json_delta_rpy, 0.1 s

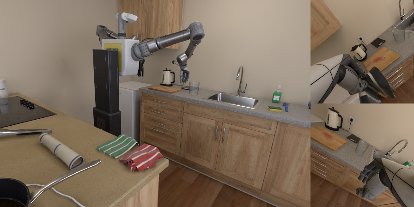R 522 -314 1124, -5 10 -99, 100 0 -6, 22, tips 15 32 135, 25 69 135, 6 70 135, -11 70 131. L 554 267 1284, 0 0 -100, -100 0 0, 0, tips 17 -42 133, 25 -57 135, 6 -57 135, -11 -52 132. Base. Camera -981 -1226 1400, 74 61 -28, 64 -77 4

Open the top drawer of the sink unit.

{"base": {"forward": -1.2, "left": -0.9, "turn_left": 0.7}}
